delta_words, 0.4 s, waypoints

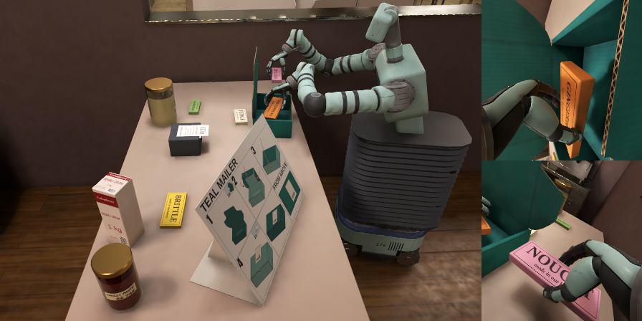R 175 721 1718, -1 94 -35, -100 -2 -3, 45, tips 13 10 104, 18 68 105, 4 68 105. L 146 765 1453, -27 79 -55, 92 4 -40, 55, tips 13 -5 105, 17 -74 105, 3 -71 105. Base. Camera 851, -1 59 80, 100 1 0

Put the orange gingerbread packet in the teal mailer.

R up 1 close 14t502513498i499489499m500499500 L left 3 down 48 away 5 tipaway 0 close 15t500487500i499510500m502501500 B500500500
